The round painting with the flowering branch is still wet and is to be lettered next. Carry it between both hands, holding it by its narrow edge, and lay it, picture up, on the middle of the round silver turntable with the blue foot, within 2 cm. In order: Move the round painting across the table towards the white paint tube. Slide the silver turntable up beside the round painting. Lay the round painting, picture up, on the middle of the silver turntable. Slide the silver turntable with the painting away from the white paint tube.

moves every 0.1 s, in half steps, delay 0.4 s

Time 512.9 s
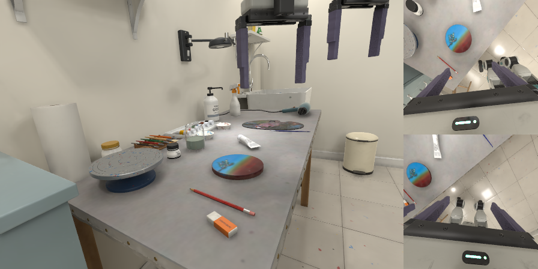C515 R607493398500600500598500521128e681434407 L540505366500600500598500522128e500428303

hold
R500504500 L500504500
R500512500e500512500 L500512500e500512500
R500524500e500526500 L500524500e500526500
R500536500e500536500 L500536500e500536500
R500544500e500542500 L500544500e500540500
R500550500e501546502 L500550500e499544502
R500546500e501542502 L500546500e499542502
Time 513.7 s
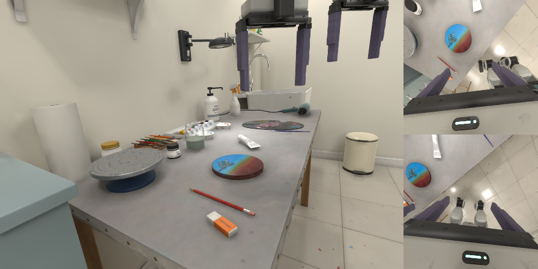C515 R607495398500600500598500522128e681435407 L540508366500600500598500522128e500429303

R500538500e500536500 L500538500e500538500
R500536500e500536500 L500536500e502536499
R500538500e500540500 L500538500e500538500
R500536500e500538500 L500536500e500538500
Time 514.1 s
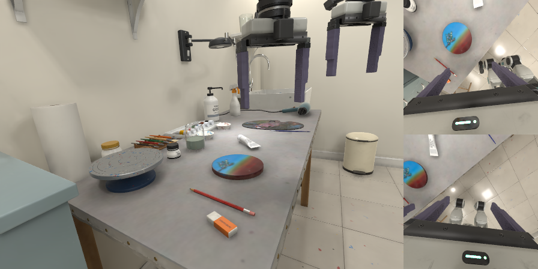C515 R607505398500600500598500522128e681444408 L540518366500600500598500522128e500438304

R500536500e500538500 L500538500e500538500
R500538500e500538500 L500538500e500538500
R500538500e500536500 L500536500e500538500
R500536500e500536500 L500536500e500538500
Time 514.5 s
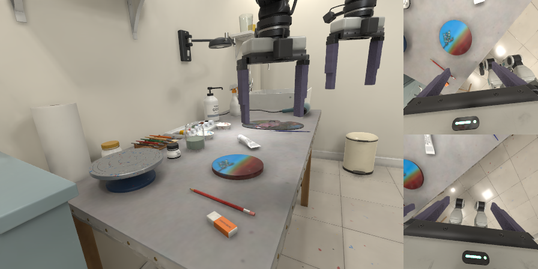C515 R607514398500600500598500522128e681453408 L540526366500600500598500522128e500447304

R500536500e500538500 L500538500e500538500
R500538500e500538500 L500538500e500538500
R500538500e500538500 L500536500e500538500
R500536500e500536500 L500536500e500538500
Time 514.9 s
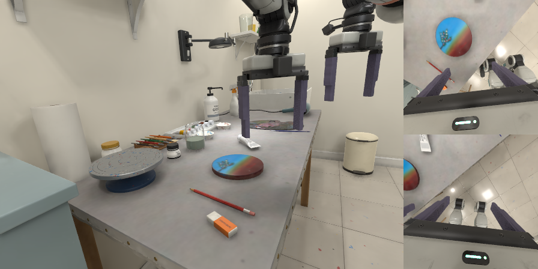C515 R607522398500600500598500522128e681461408 L540535366500600500598500522128e500455304

R500530500e499534498 L500532500e501536498
R500520500e499526498 L500520500e503528497
R500508500
L500500500
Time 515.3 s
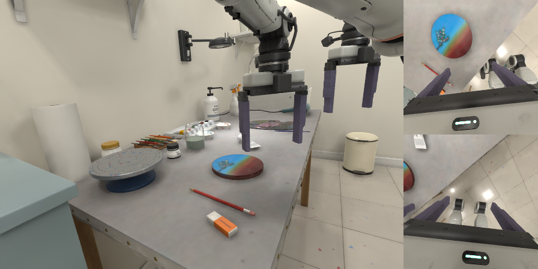C515 R607530398500600500598500522128e681469408 L540543366500600500598500522128e500464304

hold
hold
hold
R491502498499500504497 L494502502500494500500
